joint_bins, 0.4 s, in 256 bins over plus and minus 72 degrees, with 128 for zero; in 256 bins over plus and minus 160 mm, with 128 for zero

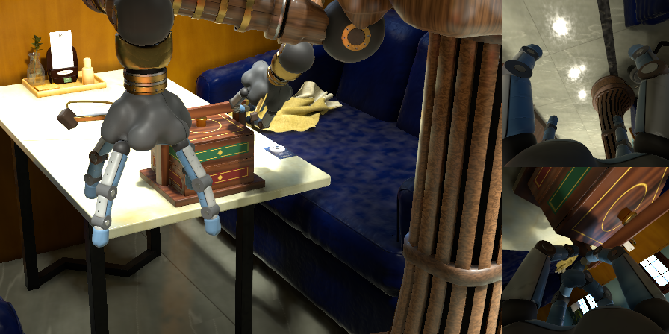R joints -5 106 -121 124 54 -93 143, 558 111 198, 74 -10 -67, 66 -9 74, 0, tips 0 -30 179, 15 0 175, 0 -26 113, -15 0 175. L joints 53 102 84 106 -103 -93 40, -60 798 359, 0 0 -100, 94 34 0, 195, tips 0 110 179, 110 0 179, 0 -110 179, -110 0 179. Torso joints 240. Base. Camera -1006 1392 895, 71 -59 -39, -63 -77 2

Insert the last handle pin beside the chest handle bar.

128 129 127 127 128 130 128 0 128 128 128 128 128 128 128 128 128 128 128 128 128 128 128 128 128 128 128 255 128 128 128 128 128 128 128 128 128 128 128 128 129 128 128 128
